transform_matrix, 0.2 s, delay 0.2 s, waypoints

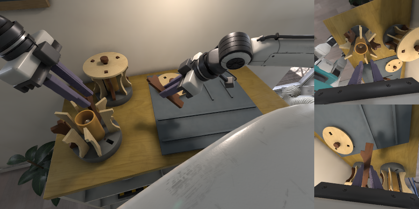R 433 -263 164, 55 29 -78, -58 81 -11, 21. L 473 -16 235, -10 -35 -93, 88 -47 8, 28. Base. Head -32 50. Camera 135 -41 532, 54 -34 -77, -53 -85 0
right matrix: -0.601 -0.577 0.553 0.433 -0.513 0.809 0.286 -0.263 -0.613 -0.112 -0.782 0.164; gripper: 0.021
left matrix: 0.466 0.879 -0.100 0.473 0.810 -0.469 -0.351 -0.016 -0.355 0.082 -0.931 0.235; gripper: 0.028
base: 0.000 0.000 0.000
head: -0.562 0.874

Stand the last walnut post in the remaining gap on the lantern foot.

right matrix: -0.236 -0.674 0.701 0.501 -0.666 0.637 0.388 -0.146 -0.707 -0.375 -0.599 0.200; gripper: 0.000
left matrix: 0.031 0.991 -0.132 0.495 0.874 -0.090 -0.478 -0.030 -0.486 -0.101 -0.868 0.247
head: -0.558 0.873
